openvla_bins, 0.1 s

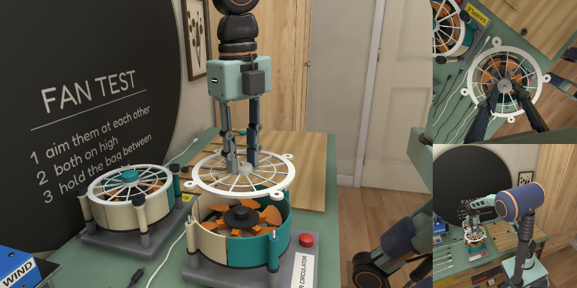R 49 27 535, 7 93 36, 86 -24 45, 36. Base. Camera 442, -6 -93 -36

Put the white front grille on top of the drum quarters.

127 137 130 128 128 128 0 128 128 128
